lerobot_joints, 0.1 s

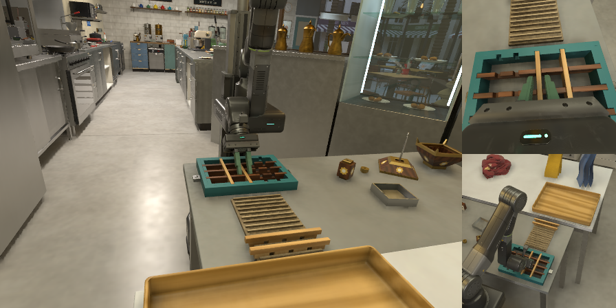R joints 15 66 125 -13 -52 -3, 456 -134 10, 67 0 -74, 0 -100 0, 23. Torso joints 481. Base. Camera 1187 -381 396, -89 24 -39, 24 97 6
{"j1.pos": 15.3, "j2.pos": 65.5, "j3.pos": 124.6, "j4.pos": -12.8, "j5.pos": -51.9, "j6.pos": -3.5, "grip.pos": 21, "t1.pos": 480.7, "forward.pos": 0.0, "left.pos": 0.0, "turn_left.pos": 0.0}

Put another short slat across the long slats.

{"j1.pos": 15.4, "j2.pos": 64.7, "j3.pos": 124.9, "j4.pos": -13.0, "j5.pos": -51.4, "j6.pos": -3.4, "grip.pos": 21, "t1.pos": 480.8, "forward.pos": -0.1, "left.pos": 0.0, "turn_left.pos": 0.0}
